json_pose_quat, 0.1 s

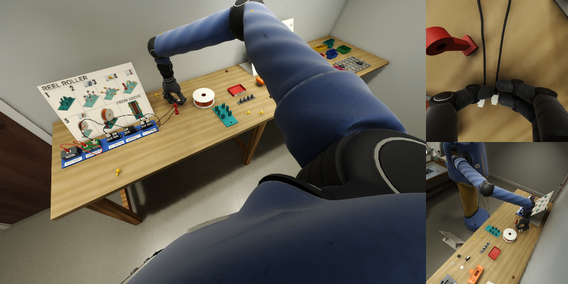R 938 -240 853, 4 -6 -100, 81 59 0, 5, tips 0 -17 159, 15 7 159, -15 13 160. Base. Camera 121 -41 1561, 50 -29 -82, -50 -87 0
{"arm": {"position": [0.938, -0.240, 0.853], "rotation": [0.033, 0.453, 0.891, -0.019], "gripper": 0.005, "thumb": [0.000, -0.017, 0.159], "index": [0.015, 0.007, 0.159], "middle": [-0.015, 0.013, 0.160]}, "base": [0.000, 0.000, 0.000]}

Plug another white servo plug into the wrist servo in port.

{"arm": {"position": [0.937, -0.240, 0.851], "rotation": [0.035, 0.452, 0.891, -0.020], "gripper": 0.003, "index": [0.015, 0.004, 0.161]}}
